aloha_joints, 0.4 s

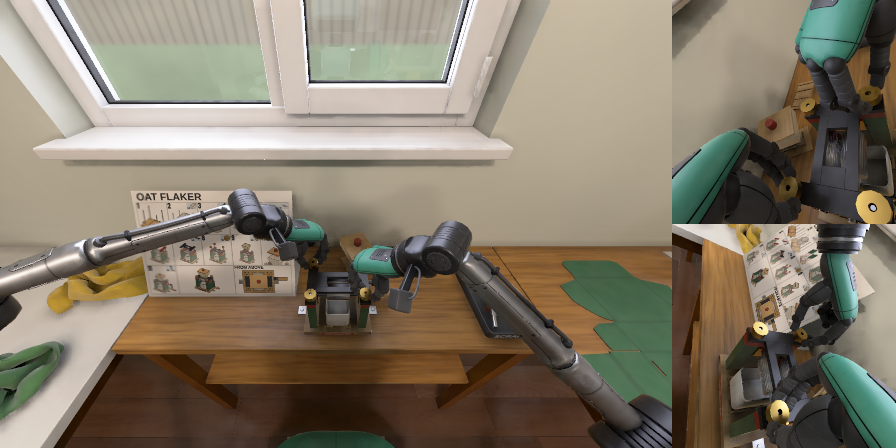R joints 21 35 -31 129 46 -82 0, 377 -65 158, -1 0 -100, 61 79 -1, 16, tips 15 30 124, 24 62 125, 6 61 125, -10 43 56, -22 41 51. L joints 71 49 -80 111 68 -52 12, 460 57 159, 0 -1 -100, -62 79 -1, 17, tips 15 -30 124, 24 -63 126, 6 -61 125, -10 -43 56, -22 -41 51. Torso joints 320. Head 0 38. Camera 110 0 585, 75 0 -66, 0 -100 0
[1.244, 0.860, -1.399, 1.946, 1.181, -0.906, 0.204, 0.18, 0.015, -0.030, 0.124, 0.024, -0.063, 0.126, 0.006, -0.061, 0.125, -0.010, -0.043, 0.056, -0.022, -0.041, 0.051, 0.365, 0.617, -0.539, 2.258, 0.808, -1.429, -0.004, 0.17, 0.015, 0.030, 0.124, 0.024, 0.062, 0.125, 0.006, 0.061, 0.125, -0.010, 0.043, 0.056, -0.022, 0.041, 0.051, 0.320, 0.000, 0.664]

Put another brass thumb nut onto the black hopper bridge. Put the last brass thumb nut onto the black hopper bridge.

[1.244, 0.861, -1.400, 1.947, 1.180, -0.907, 0.205, 0.29, 0.015, -0.025, 0.124, 0.024, -0.067, 0.126, 0.006, -0.067, 0.125, -0.011, -0.043, 0.056, -0.021, -0.041, 0.052, 0.364, 0.617, -0.540, 2.259, 0.808, -1.430, -0.003, 0.29, 0.015, 0.024, 0.124, 0.024, 0.068, 0.126, 0.007, 0.066, 0.125, -0.010, 0.043, 0.056, -0.021, 0.041, 0.052, 0.320, -0.001, 0.665]
